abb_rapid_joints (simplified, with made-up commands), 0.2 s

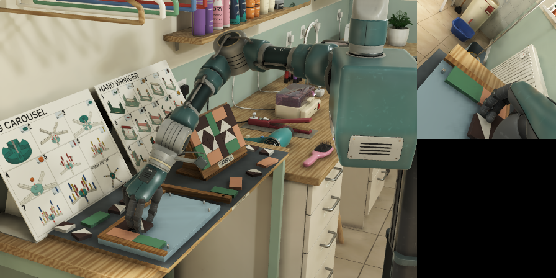R joints 91 36 -120 101 61 -24 19, 536 -14 925, 14 -5 -99, 45 89 2, 33, tips 15 20 124, 23 71 125, 7 65 124, -10 42 59, -21 41 53. Torso joints 785. Base. Camera 246 1249 1609, 10 -93 -34, -99 -11 1
MoveAbsJ [90.6,35.8,-120.5,101.3,60.7,-24.1,19.3], v10, fine, tool0;
g_MoveTo 33.4;
Set_thumb [14.6,19.8,124.3];
Set_index [23.4,71.2,125.3];
Set_middle [6.6,65.0,124.1];
Set_ring [-9.8,41.8,58.6];
Set_little [-21.2,41.3,52.9];
Set_torso [784.9];
Set_base [0.0,0.0,0.0];

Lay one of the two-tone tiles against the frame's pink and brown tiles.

MoveAbsJ [90.3,36.3,-120.7,101.3,60.6,-23.7,19.0], v30, fine, tool0;
g_MoveTo 36.4;
Set_thumb [14.6,18.8,124.3];
Set_index [23.4,74.2,125.2];
Set_middle [6.6,67.4,125.1];
Set_ring [-9.9,41.8,58.7];
Set_little [-21.2,41.0,52.3];
Set_base [0.1,0.0,0.0];
